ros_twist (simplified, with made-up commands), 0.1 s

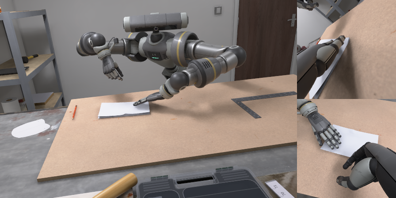R 629 55 120, -51 25 -82, 77 55 -31, 9, tips 12 24 104, 13 54 105, 5 36 62, -8 34 55, -18 33 50. L 653 252 -13, 11 -17 -98, -14 97 -18, 24, tips 46 -88 62, 22 -120 82, 5 -129 86, -15 -122 82, -34 -105 70. Camera 1432 867 444, -72 -59 -37, -61 79 -7

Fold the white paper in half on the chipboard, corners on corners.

right_twist: {linear: {x: 0.000, y: -0.001, z: 0.000}, angular: {x: 0.00, y: 0.00, z: 0.00}}
right_gripper: {position: 0.009}
right_thumb: {thumb_x: 0.000, thumb_y: 0.000, thumb_z: 0.000}
right_index: {index_x: 0.000, index_y: 0.000, index_z: 0.000}
right_middle: {middle_x: 0.000, middle_y: 0.000, middle_z: 0.000}
right_ring: {ring_x: 0.000, ring_y: 0.000, ring_z: 0.000}
right_little: {little_x: 0.000, little_y: 0.000, little_z: 0.000}
left_twist: {linear: {x: 0.108, y: 0.015, z: 0.004}, angular: {x: 0.00, y: 0.00, z: 0.00}}
left_gripper: {position: 0.009}
left_thumb: {thumb_x: 0.000, thumb_y: 0.000, thumb_z: 0.000}
left_index: {index_x: 0.000, index_y: 0.000, index_z: 0.000}
left_middle: {middle_x: 0.000, middle_y: 0.000, middle_z: 0.000}
left_ring: {ring_x: 0.000, ring_y: 0.000, ring_z: 0.000}
left_little: {little_x: 0.000, little_y: 0.000, little_z: 0.000}
